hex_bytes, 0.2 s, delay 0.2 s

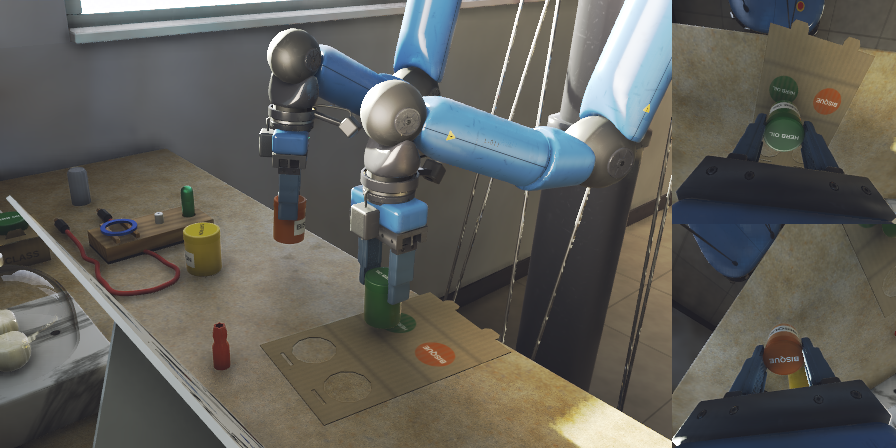R -65 396 920, -4 100 -5, 0 -5 -100, 49. L 69 422 731, 0 100 0, 57 0 -83, 49. Base. Camera 499, 1 42 91, 100 -2 0

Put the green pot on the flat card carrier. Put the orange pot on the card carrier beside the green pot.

80080080080080080084C8727EE8587FE7FC80A85F800800800
